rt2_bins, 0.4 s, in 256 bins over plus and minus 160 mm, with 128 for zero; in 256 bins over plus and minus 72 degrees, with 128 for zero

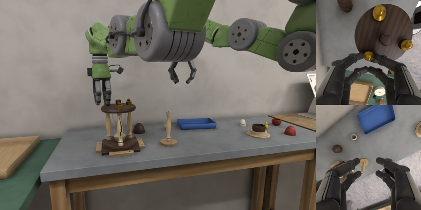R 543 -193 262, 0 0 -100, -80 -60 0, 37, tips 18 -27 147, 18 26 147, -18 26 147, -18 -26 147. L 652 137 187, 0 0 -100, -98 21 0, 18, tips 18 17 146, 18 -17 146, -18 -6 143, -18 6 143. Base. Camera -131 440 334, 79 -58 -20, -60 -80 -1

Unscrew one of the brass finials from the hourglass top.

0 128 128 128 128 128 128 180 128 128 128 128 128 128 128 128 128 128 128 128 123 129 129 127 128 163 222 128 135 130 128 118 132 128 126 129 128 131 129 128 128 128
